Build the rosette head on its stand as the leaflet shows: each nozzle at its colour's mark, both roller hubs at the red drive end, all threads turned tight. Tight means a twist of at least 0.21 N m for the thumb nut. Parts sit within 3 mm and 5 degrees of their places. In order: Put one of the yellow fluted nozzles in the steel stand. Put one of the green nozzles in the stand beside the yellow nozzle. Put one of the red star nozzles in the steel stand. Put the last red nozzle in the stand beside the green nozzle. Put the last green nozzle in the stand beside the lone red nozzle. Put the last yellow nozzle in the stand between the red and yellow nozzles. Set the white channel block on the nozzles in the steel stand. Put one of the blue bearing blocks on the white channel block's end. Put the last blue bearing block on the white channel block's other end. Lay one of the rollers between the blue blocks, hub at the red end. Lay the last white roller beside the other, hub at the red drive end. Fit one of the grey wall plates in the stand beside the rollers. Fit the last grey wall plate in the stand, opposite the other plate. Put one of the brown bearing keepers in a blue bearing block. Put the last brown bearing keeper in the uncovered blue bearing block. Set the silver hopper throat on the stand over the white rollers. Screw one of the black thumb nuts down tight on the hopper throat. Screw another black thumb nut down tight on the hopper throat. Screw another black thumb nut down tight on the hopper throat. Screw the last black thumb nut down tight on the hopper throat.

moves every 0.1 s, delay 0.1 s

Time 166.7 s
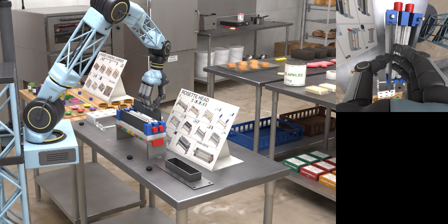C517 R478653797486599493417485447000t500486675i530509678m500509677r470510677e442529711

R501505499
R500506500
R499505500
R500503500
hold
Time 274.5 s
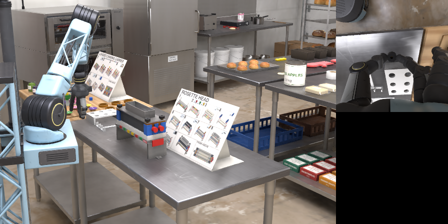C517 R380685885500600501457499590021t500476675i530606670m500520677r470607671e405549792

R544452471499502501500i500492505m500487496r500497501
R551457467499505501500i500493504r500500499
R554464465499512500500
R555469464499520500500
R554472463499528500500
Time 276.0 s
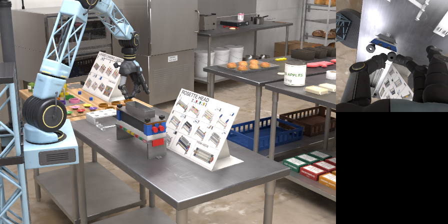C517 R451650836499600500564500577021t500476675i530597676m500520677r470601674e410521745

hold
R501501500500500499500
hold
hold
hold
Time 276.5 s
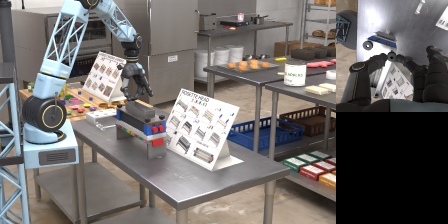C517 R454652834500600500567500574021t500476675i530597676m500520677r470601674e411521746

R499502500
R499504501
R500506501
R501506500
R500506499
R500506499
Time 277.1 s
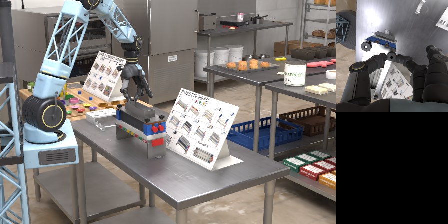C517 R454655835500600500567500574021t500476675i530597676m500520677r470601674e412522747

R500506500
R500506500
hold
hold
R500500500
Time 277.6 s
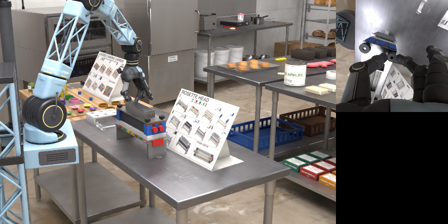C517 R454657835500600500567500574021t500476675i530597676m500521677r470601674e413523748

hold
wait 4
R500500499500512500500t500511496i500500499m500482493r500508495
R500500499500525500500t500519493i500501499m500471487r500509494
R500500499500532500500t500524490i500500499m500463481r500507495
R499500500500530500500t500518493m500471487r500503498
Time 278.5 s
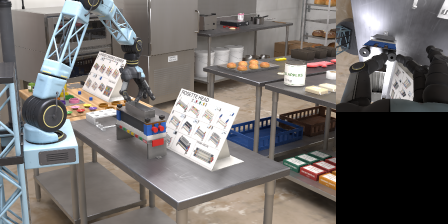C517 R454656835500600500584500554019t500477675i530597675m500520677r470605672e411522748

R499500500500520500500t500506498i500499500m500490497r500500501
R499500502t500499500m500501500r500499500
R496501508t500498500i500500501m500501500
R492501514m500501500
R484501512t500499500m500501500r500501500
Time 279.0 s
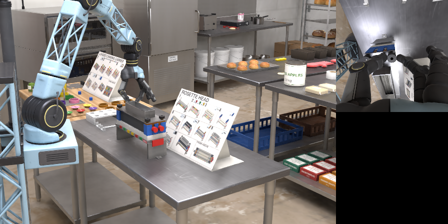C517 R453657836500600500593500538024t500475675i530597675m500522678r470603673e410523750

R481500500t500498500i500503498m500502500r500503499
R494499476500500500500i500515491m500503500r500512493
R513499462i500517490r500511492
R533501470i500515491r500511492
R537501495i500509494m500486497r500506495
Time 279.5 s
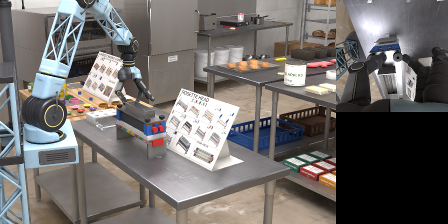C517 R451657830500600500592500539037t500473675i530611668m500534680r470611668e407521747

R519501530i500507495m500494499r500505496
R492502543t500499501i500507494m500499500r500507494
R470499529i500506495r500507494
R465501505t500512498
R482500470t500506499r500503497
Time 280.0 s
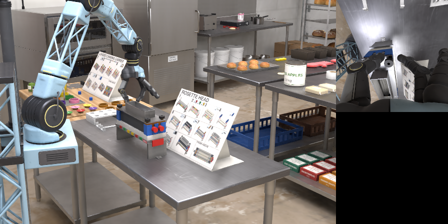C517 R450658840499600499592501538031t500471676i530622659m500525678r470622660e409523752

R507497455t500502499i500502498r500502498
R531500471
R536501499m500485497
R519500531i500501499m500495499r500501499
R493502542i500501499m500499500r500501499
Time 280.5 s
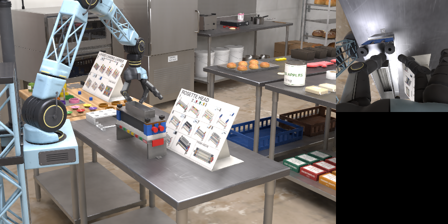C517 R459657832499600499592501538033t500468676i530624658m500525678r470624658e412523749

R470499529
R465502504t500512498
R482500469
R507497455t500502500
R531500471
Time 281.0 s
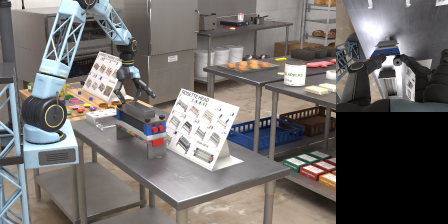C517 R449657834501600500592499539041t500473676i530624657m500538681r470624657e407522750

R536501499m500486497
R518500531m500495499
R493502543m500499500
R469499530
R465502504t500512498
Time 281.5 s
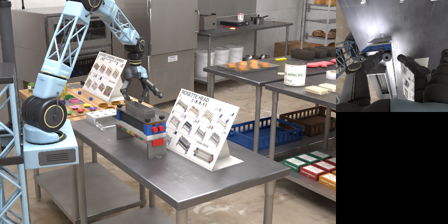C517 R453657841499600500592501538034t500468677i530624657m500525678r470624657e411524753

R482500469t500506499
R507497455t500502500
R531500471
R536501499m500485497
R518500530m500495499
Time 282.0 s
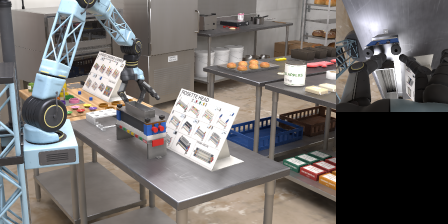C517 R457657830500600501593500538030t500473676i530624657m500526679r470624657e410522747

R493501543
R469499530m500501500
R465502505t500512497
R482501469t500506498
R506497454t500502499
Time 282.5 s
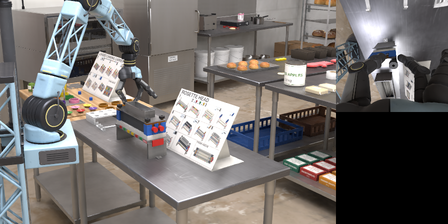C517 R448657837500600500592500538034t500473676i530624657m500531679r470624657e407522750

R522500468
R520501491m500485497
R512500506t500499500m500494498
Rm500498499
R501499500m500501500
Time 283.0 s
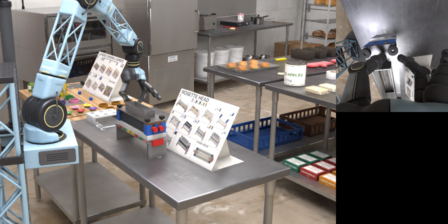C517 R455657830500600500593500538028t500473676i530624657m500524677r470624657e409521747

hold
hold
hold
R510500501
R516500507
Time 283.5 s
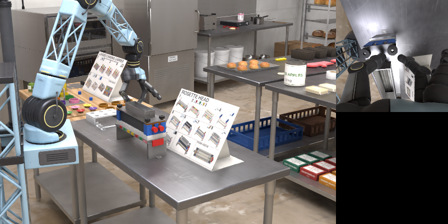C517 R456657830500600500593500538030t500472676i530624657m500525678r470624657e410522747

R507500525
R487499538
R468499530
R464501506t500512498
R482500469
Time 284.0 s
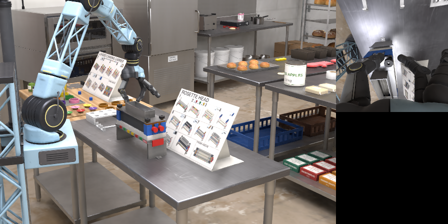C517 R450658840500600499592501538032t500470676i530624657m500525678r470624657e409523753

R507497455t500502500
R532501471m500495499
R536501498m500485497
R518500530m500494499
R492501543m500498500
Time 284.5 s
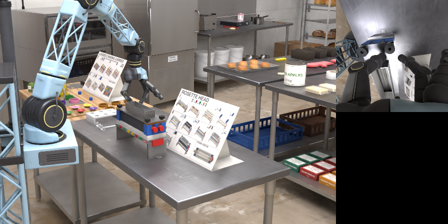C517 R459657832499600499593501538032t500469676i530624657m500525678r470624657e412523750

R469500530m500501500
R465502504t500512498
R482500469t500506499m500501500
R507497455t500502499
R531501471
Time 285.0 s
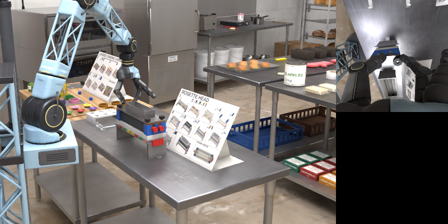C517 R450657832500600500592499539042t500473676i530624657m500538680r470624657e407521747

R536501499t500499500m500485497
R518499531m500494499
R493501543m500498500
R470500529m500501500
R465503503t500512498
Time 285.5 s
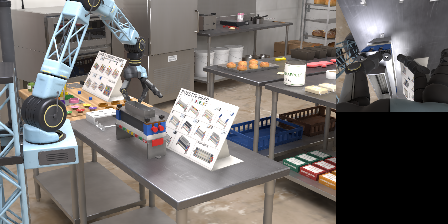C517 R453657841499600499592501538033t500468677i530624657m500525678r470624657e411524754

R482500469t500506499
R507497455t500502499
R531500471m500494499
R536501499t500499500m500486497
R518500531m500495499
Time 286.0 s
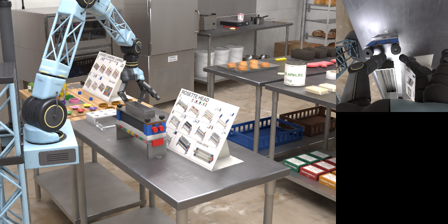C517 R457657830500600501593500538030t500472675i530624657m500526678r470624657e410522747

R493502543m500499500
R470500529t500504500
R465503503t500512498
R481500469t500506499
R507497455t500502500
